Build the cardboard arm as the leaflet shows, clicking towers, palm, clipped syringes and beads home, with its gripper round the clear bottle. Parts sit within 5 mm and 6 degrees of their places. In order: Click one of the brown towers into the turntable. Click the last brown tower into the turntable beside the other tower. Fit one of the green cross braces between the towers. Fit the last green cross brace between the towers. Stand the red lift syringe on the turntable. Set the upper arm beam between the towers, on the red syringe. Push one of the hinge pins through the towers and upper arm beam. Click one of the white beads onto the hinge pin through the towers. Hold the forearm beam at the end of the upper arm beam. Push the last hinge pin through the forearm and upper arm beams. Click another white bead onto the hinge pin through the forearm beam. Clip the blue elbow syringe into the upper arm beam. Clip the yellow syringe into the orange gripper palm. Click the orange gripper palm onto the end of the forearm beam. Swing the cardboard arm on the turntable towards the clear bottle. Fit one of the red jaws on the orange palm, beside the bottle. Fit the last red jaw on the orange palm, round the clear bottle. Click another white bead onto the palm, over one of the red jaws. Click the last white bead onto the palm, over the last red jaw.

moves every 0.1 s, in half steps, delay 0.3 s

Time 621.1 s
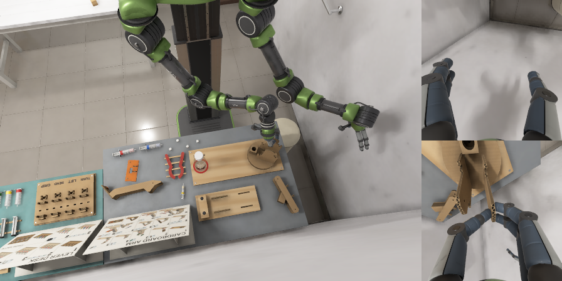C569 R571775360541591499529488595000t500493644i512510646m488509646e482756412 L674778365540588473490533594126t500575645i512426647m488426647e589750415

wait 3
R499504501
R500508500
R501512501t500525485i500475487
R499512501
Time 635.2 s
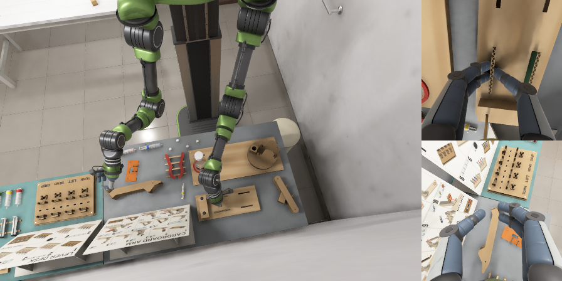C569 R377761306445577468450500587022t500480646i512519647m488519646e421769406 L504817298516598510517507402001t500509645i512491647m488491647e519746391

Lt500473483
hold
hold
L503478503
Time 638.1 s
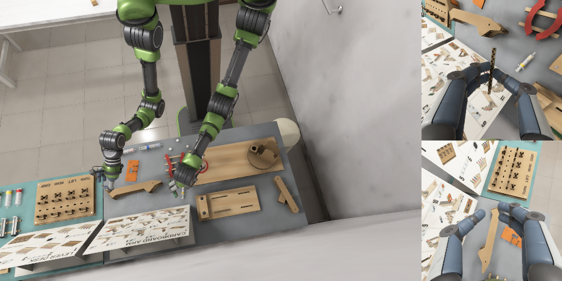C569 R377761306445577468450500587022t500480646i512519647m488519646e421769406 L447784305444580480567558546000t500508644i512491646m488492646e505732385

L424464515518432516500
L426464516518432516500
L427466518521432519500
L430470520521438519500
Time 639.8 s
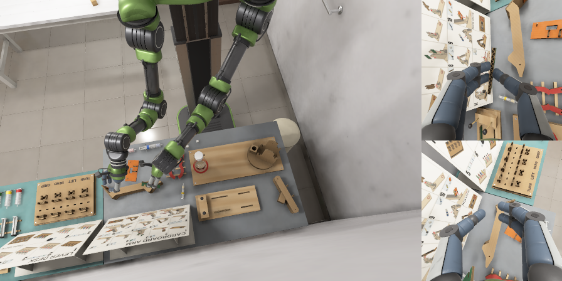C569 R391762301448577464444501583022t500480646i512519647m488519646e431769404 L434774307458579454494548588000t500508644i512492646m488492646e506729394

B488528565
B489525558
B492520547
B495513533
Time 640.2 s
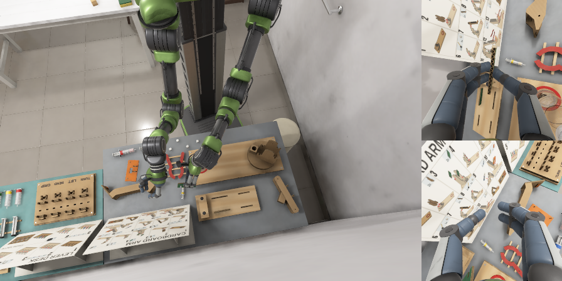C569 R432761295454577456431500572022t500480646i512519647m488519646e450769402 L473773308466578448478548585000t500508644i512492646m488492646e525729404

B497507516
B501504510
Lt500475485 B505505518
B508510533
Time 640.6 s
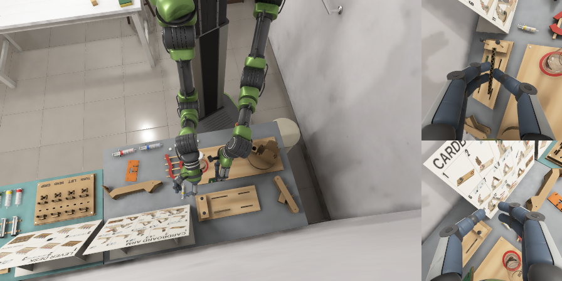C569 R467761296461577449421500561022t500480646i512519647m488519646e469769404 L505773315474578443466548581000t500508644i512492646m488492646e542729417

B511516548
B514520559
B516522565
B516523567
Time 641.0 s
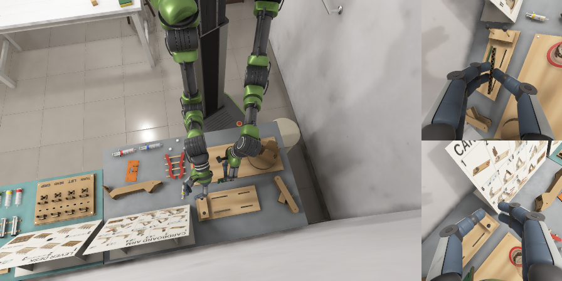C569 R483762292466577447416501555022t500480646i512519647m488519646e482769401 L520773314479579442460548578000t500508644i512492646m488492646e554729421

B514521564
B512518556
B510514545
B507510531
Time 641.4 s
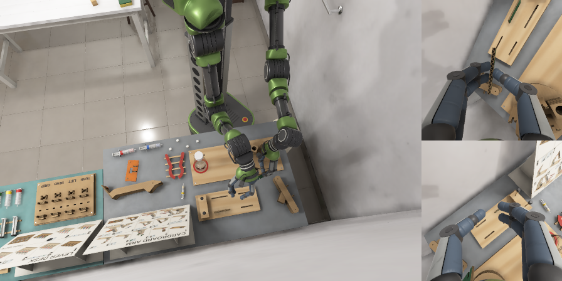C569 R536761293477577441407500537022t500480646i512519647m488519646e510769398 L567773322491578438445548569000t500508644i512492646m488492646e577729433

B504505514
hold
hold
hold
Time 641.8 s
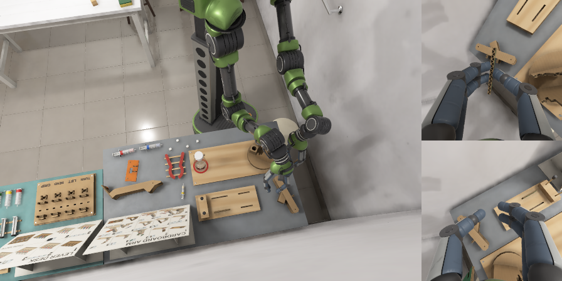C569 R565761299484577438403500526022t500480646i512519647m488519646e524769400 L592773331498578438437548562000t500508644i512492646m488492646e587729440

hold
hold
hold
R500498503
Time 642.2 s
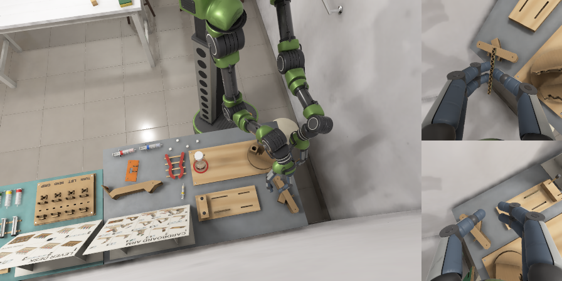C569 R564761298484577438403501526022t500480646i512519647m488519646e524769399 L591773331499578438438548562000t500508644i512492646m488492646e587729440

hold
hold
hold
hold
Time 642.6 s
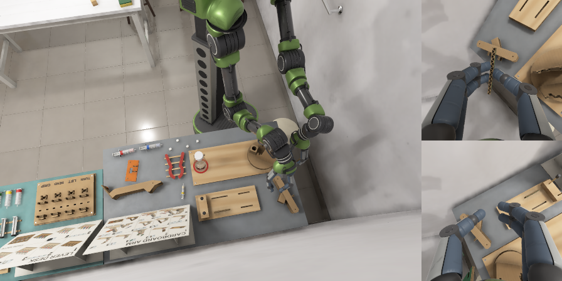C569 R564761298484577438403500525022t500480646i512519647m488519646e524769399 L592773331498578438437548562000t500508644i512492646m488492646e588729440

hold
L485504522513488506500
L472512540526474510500
L461516551536466514500t500475486i500526485m500525486
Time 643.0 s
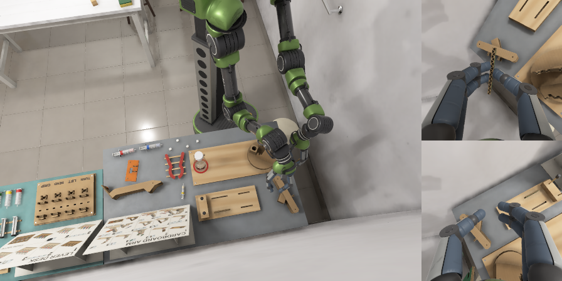C569 R564761298484577438403500525022t500480646i512519647m488519646e524769399 L592773331498578438437548562000t500508644i512492646m488492646e588729440

L459518557540462515500
L460518559541462518500
L460520559541462518500
L462520557539462517500
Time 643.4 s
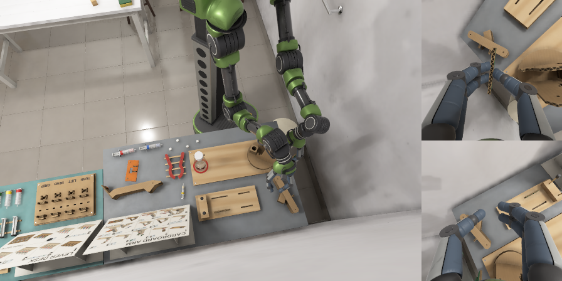C569 R564761298484577438403500525022t500480646i512519647m488519646e524769399 L587776338502588453424532557000t500508644i512492646m488492646e585730440

L463518556538464515500
L474512541527476511500
hold
L496500510506496503500
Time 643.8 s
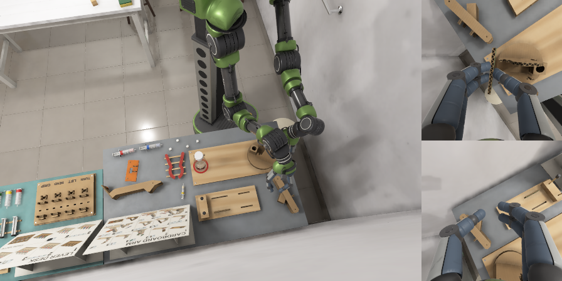C569 R564761298484577438403500525022t500480646i512519647m488519646e524769399 L580780348501597475411512543000t500508644i512492646m488492646e583731440

hold
hold
hold
hold
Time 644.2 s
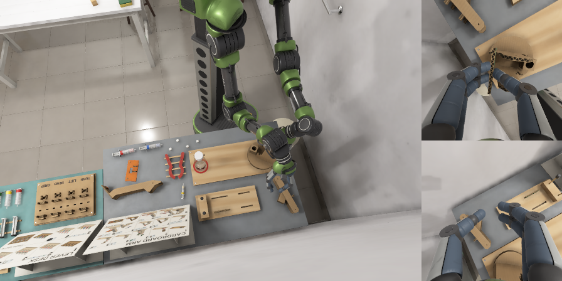C569 R564761298484577438403500525022t500480646i512519647m488519646e524769399 L579781350499598481408507539000t500508644i512492646m488492646e583730440

L496506502497500503500
L494514500496502507500
L496514502496502507500
hold
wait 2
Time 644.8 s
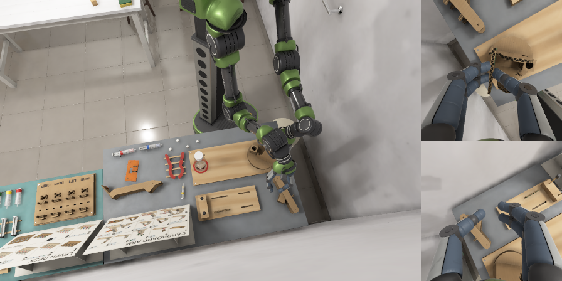C569 R564761298484577438403500525022t500480646i512519647m488519646e524769399 L578782350497598480408505539000t500508644i512492646m488492646e584731440

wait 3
L497500503
L497504503
L497508503
L497508503
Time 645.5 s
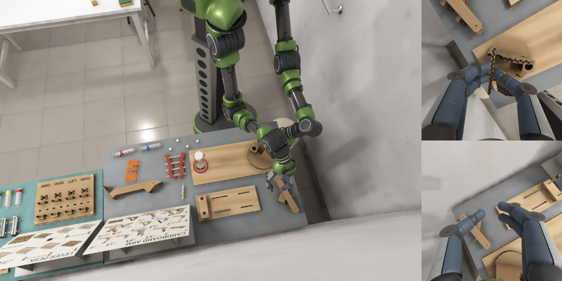C569 R564761298484577438403500525022t500480646i512519647m488519646e524769399 L578783350496598479408504540000t500508644i512492646m488492646e584731440

hold
L500502503
hold
hold
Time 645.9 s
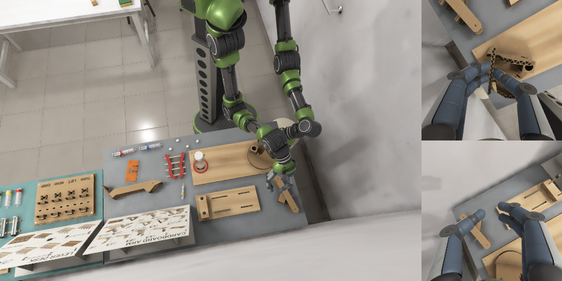C569 R564761298484577438403500525022t500480646i512519647m488519646e524769399 L578784350496598479408504540000t500508644i512492646m488492646e584731440

hold
L499508504
L499516504
L499520504
L497516503
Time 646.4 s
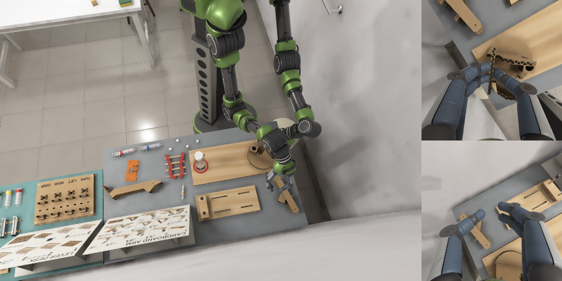C569 R564761298484577438403500525022t500480646i512519647m488519646e524769399 L578785350496598479408504540000t500508644i512492646m488492646e584731440

hold
L500502503
L500500503
hold
